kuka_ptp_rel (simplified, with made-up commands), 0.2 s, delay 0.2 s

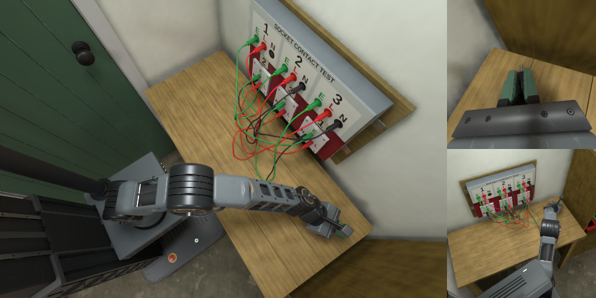R joints 35 44 88 -109 26 -54, 557 -439 783, 39 -77 -50, -89 -45 0, 12. Torso joints 315. Base. Camera 294 -270 1541, 15 33 -93, 82 -56 -7

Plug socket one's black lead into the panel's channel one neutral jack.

PTP_REL {A1 -0.67, A2 -7.63, A3 4.85, A4 5.39, A5 -2.04, A6 -7.23}
GRIP(0.0)
